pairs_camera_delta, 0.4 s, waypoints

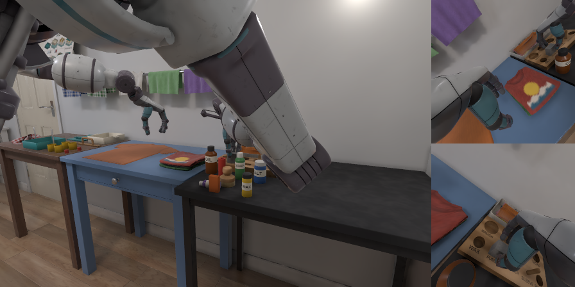R 77 37 1064, 4 97 22, 42 -22 88, 41, tips 21 27 153, 30 88 154, 6 88 154. L -286 -63 1103, 1 98 20, -68 16 -72, 60, tips 22 -18 153, 30 -98 154, 6 -98 154. Base. Camera 1120, -1 -98 -21

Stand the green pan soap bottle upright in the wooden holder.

R: position x=+2 y=-42 z=-23 rotation rx=-0.3 ry=-0.2 rz=+0.7 grip=+7 thumb thumb_x=+0 thumb_y=-4 thumb_z=+0 index index_x=+0 index_y=+4 index_z=+0 middle middle_x=+0 middle_y=+5 middle_z=+0 | L: position x=+0 y=+0 z=+0 grip=+1 thumb thumb_x=+0 thumb_y=+0 thumb_z=+0 index index_x=+0 index_y=-1 index_z=+0 middle middle_x=+0 middle_y=+0 middle_z=+0 | base forward=+0 left=+0 turn_left=+0.0
